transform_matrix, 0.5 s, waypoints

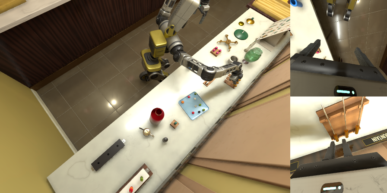R 488 -534 883, 41 -35 -84, 84 51 19, 23. L 279 27 1124, 0 0 -100, 0 100 0, 110. Base. Camera -476 -832 1905, 14 35 -92, 96 -29 4
right matrix: -0.366 0.835 0.410 0.488 0.784 0.514 -0.347 -0.534 -0.501 0.195 -0.843 0.883; gripper: 0.023
left matrix: -1.000 0.000 0.001 0.279 0.000 1.000 -0.001 0.027 -0.001 -0.001 -1.000 1.124; gripper: 0.110
base: 0.000 0.000 0.000

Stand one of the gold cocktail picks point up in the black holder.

right matrix: -0.355 0.837 0.417 0.495 0.787 0.508 -0.349 -0.543 -0.504 0.204 -0.839 0.873
left matrix: -1.000 0.000 0.001 0.278 0.000 1.000 -0.001 0.027 -0.001 -0.001 -1.000 1.124
